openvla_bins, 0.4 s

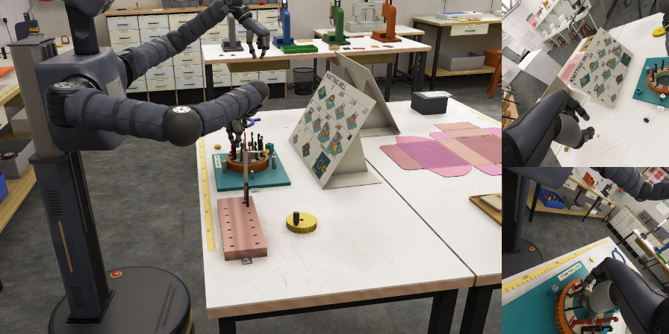R -52 -82 1442, -1 88 47, -53 -40 75, 4, tips 15 33 125, 15 60 125, 6 43 69, -10 41 62, -22 40 56. L 28 -420 1675, 4 91 41, -89 -16 43, 5, tips 16 -32 124, 16 -61 125, 6 -44 74, -9 -40 65, -21 -39 59. Base. Camera 629, -3 -91 -41

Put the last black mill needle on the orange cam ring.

128 124 126 128 128 128 13 128 128 128 128 128 128 128 128 130 128 128 129 128 128 130 128 128 128 128 128 128 13 128 128 128 128 128 128 128 128 128 128 128 128 128 128 128 128 128 128
